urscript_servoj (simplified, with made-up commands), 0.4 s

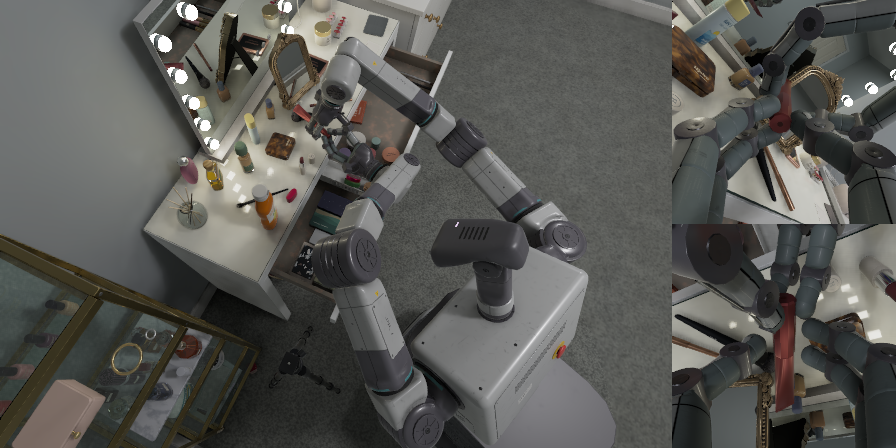R joints 117 15 -47 58 -127 108 115, 831 -110 880, 28 2 -96, -7 100 0, 26, tips 0 -22 146, 12 21 146, -12 21 147. L joints 151 -12 -121 85 -147 83 87, 797 -113 868, 100 7 4, 0 -54 84, 4, tips 0 11 145, 12 -11 146, -12 -9 146. Torso joints 16. Camera 346 321 1727, 26 -28 -92, -69 -72 2
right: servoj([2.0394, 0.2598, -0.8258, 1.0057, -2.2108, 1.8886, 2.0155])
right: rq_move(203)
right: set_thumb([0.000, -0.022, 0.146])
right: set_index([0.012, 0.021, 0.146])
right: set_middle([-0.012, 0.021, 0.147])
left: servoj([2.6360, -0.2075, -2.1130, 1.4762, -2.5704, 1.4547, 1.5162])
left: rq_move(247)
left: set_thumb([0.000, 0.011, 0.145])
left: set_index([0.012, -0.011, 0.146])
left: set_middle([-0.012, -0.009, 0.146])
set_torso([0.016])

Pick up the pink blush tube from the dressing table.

right: servoj([2.1071, 0.2392, -0.8180, 0.9443, -2.2048, 1.9193, 1.9893])
right: rq_move(194)
right: set_thumb([0.000, -0.024, 0.146])
right: set_index([0.012, 0.023, 0.146])
right: set_middle([-0.012, 0.023, 0.147])
left: servoj([2.6393, -0.2082, -2.1097, 1.4918, -2.5683, 1.4687, 1.5216])
left: rq_move(255)
left: set_thumb([0.000, -0.008, 0.135])
left: set_index([0.012, 0.005, 0.139])
left: set_middle([-0.012, 0.005, 0.140])
